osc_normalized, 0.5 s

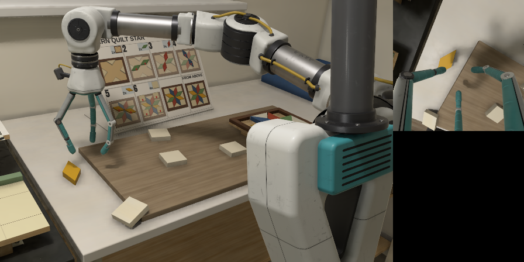R 646 142 853, -1 0 -100, 0 -100 0, 69, tips 0 -41 200, 36 21 199, -36 21 199. Base. Camera -221 446 1316, 74 -53 -41, -56 -83 7

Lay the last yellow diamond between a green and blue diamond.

[0.008, 0.161, -0.160, 0.003, 0.003, -0.168, 0.20, 0.000, 0.000, 0.000, 0.000, 0.000, 0.000, 0.000, 0.000, 0.000, 0.000, 0.000, 0.000]
